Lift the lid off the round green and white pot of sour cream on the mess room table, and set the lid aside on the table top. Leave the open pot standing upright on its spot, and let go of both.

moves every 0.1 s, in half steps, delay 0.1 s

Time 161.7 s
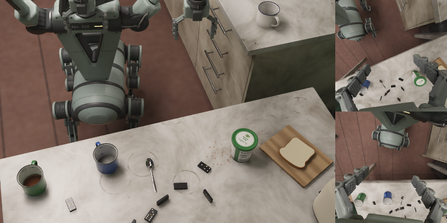C552 R433769553500600500600500505116e354731576 L530768544500600500600500506116e527738623

hold
L504504497498500499500
L510512494494500499500e519516506
L522526485485498498500e542534515
L535542474476496498500e551546524
L541552468470496497500
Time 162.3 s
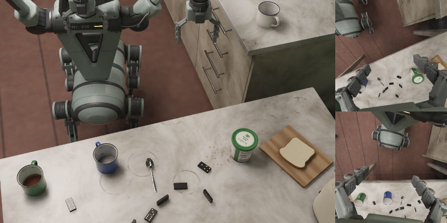C552 R433769553500600500600500505116e354731576 L534772542502600492600499507116e532742625

L546558464468496496500
L548558460466496495500
L549558459466494495500
L545556457466494495500
L544554454466496495500e539570524
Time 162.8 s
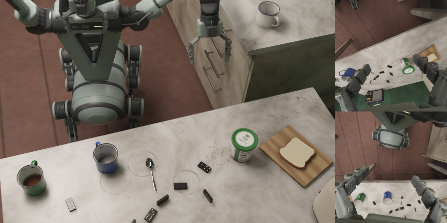C552 R433769553500600500600500505116e354731576 L547788531507592461599498512116e546759634

L544554451466496495500e534568521
L541554447466496495500e530566517
L539552444466496495500e523558513
L537550443466494495500e515546511
L536548440464494494500e510534506
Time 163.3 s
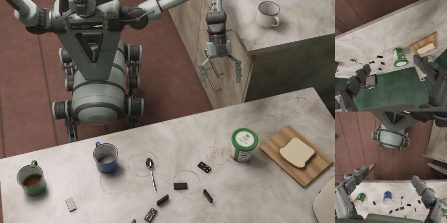C552 R433769553500600500600500505116e354730576 L558803516513574434599498516116e555777639

L534546439464494494500
L531542442468494496500
L526536446472496496500
L523530455477496496500
L520524465480496498500
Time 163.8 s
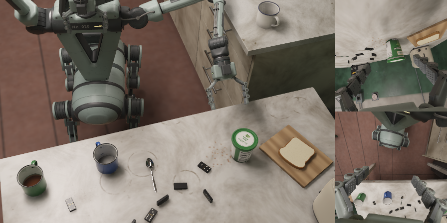C552 R433769553500600500600500505116e354731576 L566816499519549415598500521116e559787636

L514516476485496498500
L511510485492498498500
L507504492497500498500
L504502497
hold
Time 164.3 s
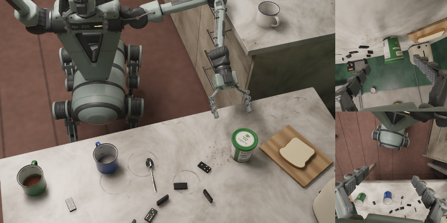C552 R433769553500600500600500505116e354730576 L568818494520542412598500522116e560790633

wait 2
L501502498
L504506489
L508512474
L512522454
L518530435
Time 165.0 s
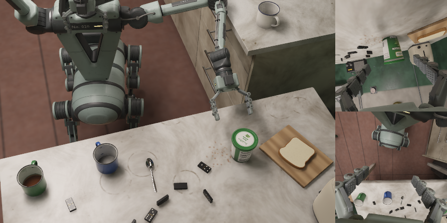C552 R433769553500600500600500505116e354730576 L570820490520542412598500522116e562796628

L502502501500500500500
R504500500
hold
L500500500
hold
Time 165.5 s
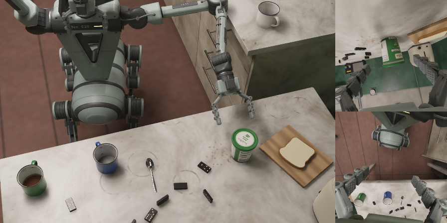C552 R433769553500600500600500505116e354730576 L571821489521543412597499522116e562796628

L502502501
Le499494502
L503500502e497484501
Le496478503
L498500499
hold
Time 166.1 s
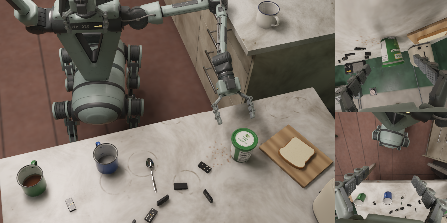C552 R433769553500600500600500505116e354730576 L571821489521543412597499522116e561793628

hold
hold
hold
Le497486501
L502500501e492462498
Le487442499
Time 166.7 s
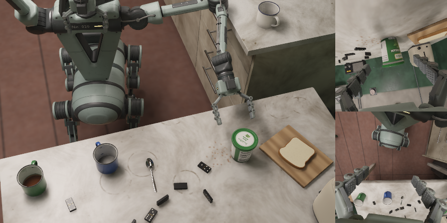C552 R433769553500600500600500505116e354730576 L571821489521543412597499522116e561792628

Le482432492
Le479432488
Le477436487
Le477442485
Le478450483
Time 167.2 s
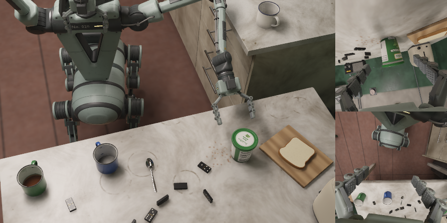C552 R433769553500600500600500505116e355730576 L571821489521543412597499522116e556775626

Le480458486
Le482464487
L500502500e484472488
hold
hold
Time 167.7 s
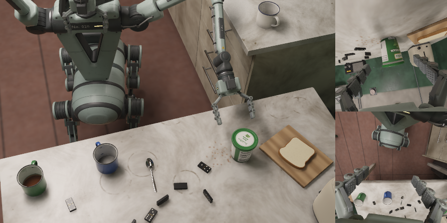C552 R433769553500600500600500505116e355731576 L571821489520543412597499522116e551764622

hold
hold
L500504491
L502508480
L507516463499500502500
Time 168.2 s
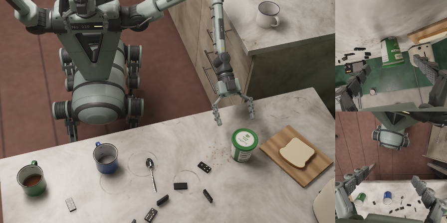C552 R433769553500600500600500505116e355731576 L571822487520543412597499522116e551765620

L511522449
L513528445499498502500
L513524448500498500487
L511520456
L508516465498500499460
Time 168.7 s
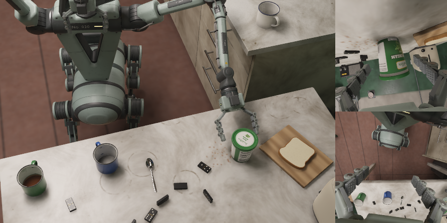C552 R433769553500600500600500505116e355731576 L574828473521543412597500523116e553771605

L506510478497500501460
L504504489499500502460
L501500494
hold
hold
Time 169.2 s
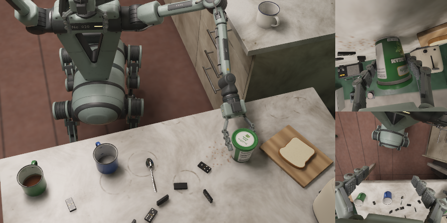C552 R433769553500600500600500505116e354731576 L575830469521543412597500523079e554773602

hold
L500502500500500500492
hold
hold
R510502490498496499500 L499496502
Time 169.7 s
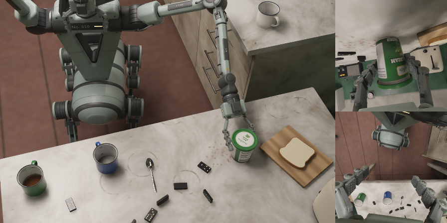C552 R433769553500600500600500505116e355731576 L575830469521542412597500523076e554773602

R525504480495490497500 L495488502500502500500
R546506464490484494500 L487474502500508500505
R562506448485478489500e538504478 L474460506498514499500
R574510438482472487500e544508474 L457460515498520499500
R578512434482470487500e546514471 L441470519498524499500
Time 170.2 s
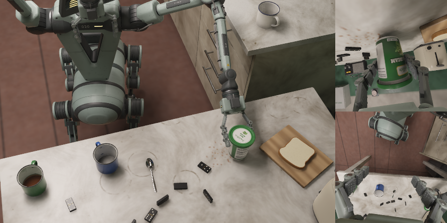C552 R445770543506599492598495520116e361732572 L571825471514543411599500515075e551767603

R581512433482470487500e545518468 L430482522500526500500
R581512433480470486500e543518469 L424490524500530500500
R580514435480470486500e542522471 L423494526498530499500
R581514433480472486500e540526470 L424496526498530499500
R581516433478472485500e540528470 L422496525500532500500
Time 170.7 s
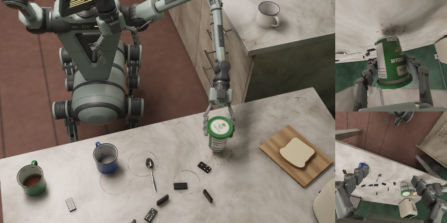C552 R468774525521596480587491549116e374737563 L551821478490542410599500489075e548760609

R578518434478470485500e538530469 L422498525500532500500
R578522434480470486500e539536467 L421498527500530500500
R580526435480470486500e539538467 L423498527500530500500
R579530437480470486500e539544467 L423496526500530500500
R574534438481470485500e535548467 L429498524500528500500
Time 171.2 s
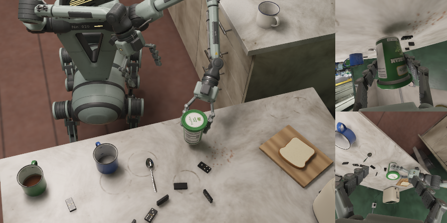C552 R490781507539588472568493573116e387746554 L530821485464543417592500460075e546757611

R566540443482472487500 L438498520499524502500
R557540452482476487500 L448498519497520501500
R547538465485480489500 L457498515500516500500
R534532473489486491500 L466496511500514500500
R520524484492490493500e502528480 L477496508
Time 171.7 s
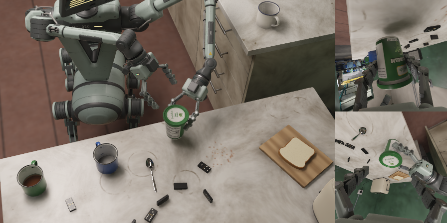C552 R506791494554579471549498587116e396760546 L514821490448543426582500443075e545756611

R510514490495494497500e497528480 L488498505499504502500
Re498518487
R501502498
hold
hold
R502508501499500497500
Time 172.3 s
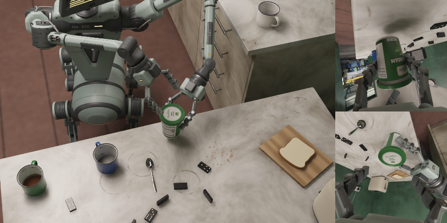C552 R508794492557577471545500589116e397765542 L512821491446542427580501440075e545756610

R503522499
R505540496498500499500
R506550494498500499500
R507546495
R507538495499500497474
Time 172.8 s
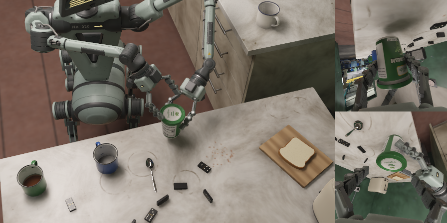C552 R509802491558576470545501589116e395768540 L512821491446542427580501440075e545755610

R505528498
R503514499500500500500
R500506500
R500502500
hold
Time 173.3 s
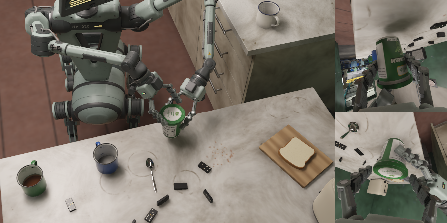C552 R510809490559575470545501589095e395771538 L512822491446543427580501441075e545755610

hold
hold
R503500504500500500493
R503500504500500500504
hold
hold
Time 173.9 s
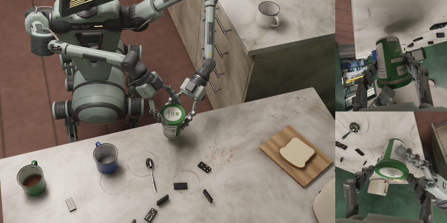C552 R510809490558575469546501589095e395771539 L512822491446542427580501440075e545756611

R503496504
R503490504
R503480504
R501476503
R499474502
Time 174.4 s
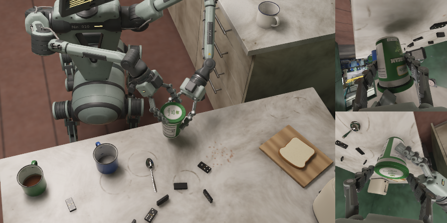C552 R510806490558575470545501589095e396770539 L512821491446542427580501440075e545756611

R499472502
R499468502
R500468500
R500476500
R500484500
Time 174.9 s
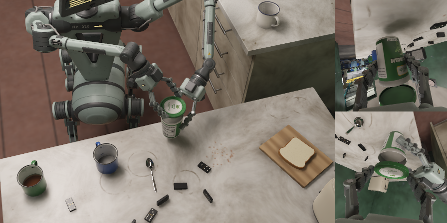C552 R510798490558575470545501589095e397768541 L512821491446542427580500440075e545755610

R500490500
hold
hold
hold
R492498498 L508498498498498499500
R483500493 L519498495500492500500
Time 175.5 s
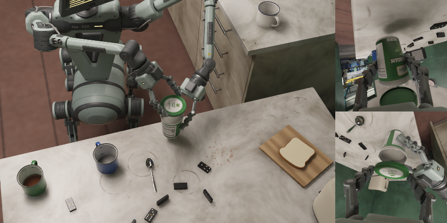C552 R510796490558575470545501589095e398767541 L512821491446542427580500440075e545755610

R473510487 L537498487499486502500
R466524483502498501500 L555498480500478500500
R469544482 L574498475500472500500
R475564488502500501500 L583496471499468502500
R485574494 L590500470499464502500
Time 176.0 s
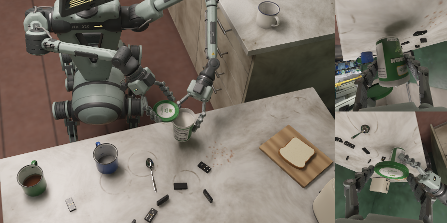C552 R503802487559575470545500589095e390769538 L525821486459542419589500455075e546757611

R490576497 L590500470500464500500
R494574499501500503500 L590498470500464500500
R498570499 L590498470500464500500
R500566500e498520492 L587498471499464502500
R497558501e497514494 L585498472499466502500
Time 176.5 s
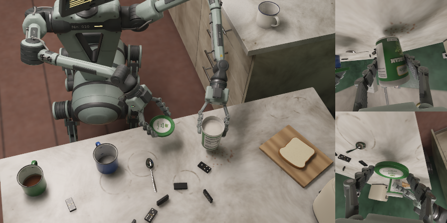C552 R501823485558576471545500589095e386777533 L550822478488542410599501487075e548760609

R497550501 L578502475500468500500
R498544499 L569508479500472500500
R500538500502500501500 L555514483500476500500
R499534502 L545520486500480500500
R500526500 L528524491500486500500
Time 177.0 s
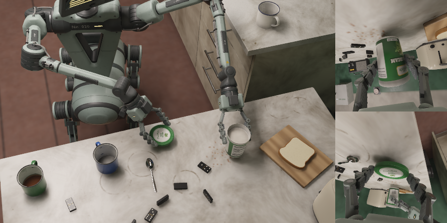C552 R501837485557577471545500589095e385782531 L570824471514543411599502516075e550765604

R500518500 L516524495
R499512502 L507516499498498499500
R497506501500500500521 L503512499498500499540
R498502499
L500504500
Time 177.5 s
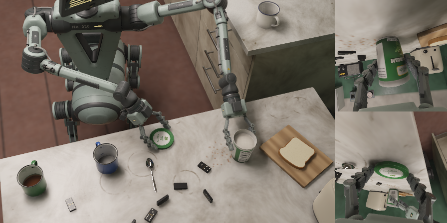C552 R500842485557577471545500589095e386784531 L575830469520542411597502523075e554773603

hold
hold
hold
R500500500
hold
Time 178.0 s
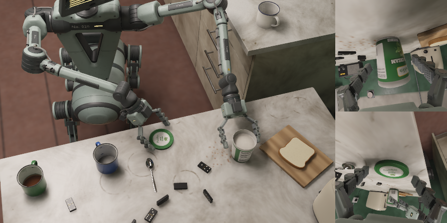C552 R500842485557577471545500589116e386784531 L575830469519542411597502522116e554774603

hold
hold
R496490503 L498496512
R493474505 L493488528
R484452507 L487474552
R478436511 L483464571
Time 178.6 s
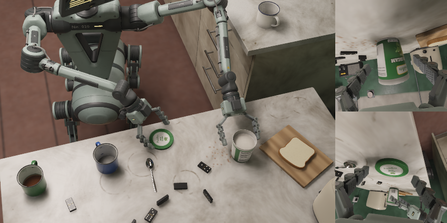C552 R500839486557577471545500589116e385782531 L575829473519542411597502522116e555773606

R477424512 L481460579
R477430512e476458514 L483462575
R483450509500500500500e482470511 L488474558
R490468506e490484506 L494484536
R495486502 L498494515
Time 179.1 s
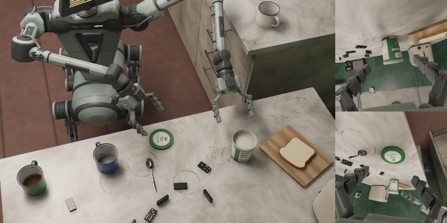C552 R494821489557577471545500589116e378773533 L570819492519542411597502522116e551765625

R500496500 L500498504
hold
hold
hold
hold
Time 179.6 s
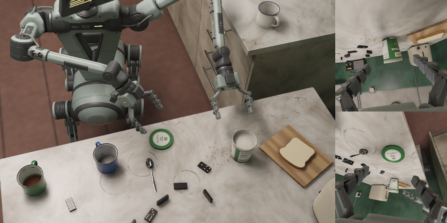C552 R493820489557577471545500589116e377772534 L570819494520542412597502523116e550763627

hold
hold
hold
hold
hold
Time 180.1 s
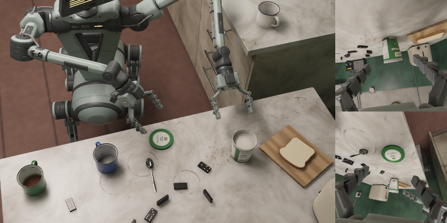C552 R493820489557577471545500589116e377772534 L570819494520542412597502523116e550763627

hold
hold
hold
hold
hold
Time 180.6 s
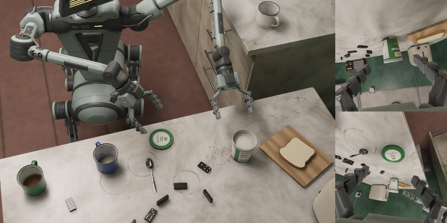C552 R493820489557577471545500589116e377772534 L570819494520542412597502523116e550763627

done
